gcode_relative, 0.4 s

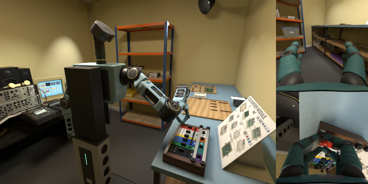R 258 -487 930, -24 -8 -97, 32 -95 0, 14, tips 18 -15 131, 19 15 131, -19 7 127, -19 -6 127. L 205 260 733, 83 -54 10, -55 -83 4, 112, tips 19 66 131, 19 -66 131, -19 -66 131, -19 66 131. Base. Camera -649 -614 1401, 85 43 -28, 45 -89 -2

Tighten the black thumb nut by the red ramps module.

T1 G91 G1 X4.0 Y12.5 Z-0.2 A-0.1 B-0.1 C-47.2 S0.0
